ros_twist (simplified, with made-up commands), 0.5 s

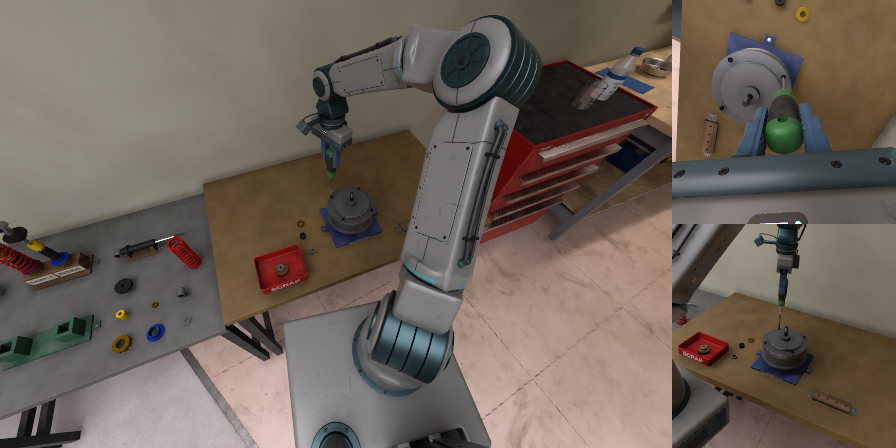R 574 21 269, -1 3 -100, 84 54 0, 31. Base. Head -12 55. Camera -8 134 796, 55 -12 -82, -22 -98 0

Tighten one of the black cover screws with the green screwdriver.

twist: {linear: {x: 0.000, y: 0.000, z: 0.000}, angular: {x: 0.00, y: 0.02, z: -2.09}}
gripper: {position: 0.022}
cmd_vel: {linear: {x: 0.000, y: 0.000}, angular: {z: 0.000}}
head: {pan: 0.00, tilt: 0.00}
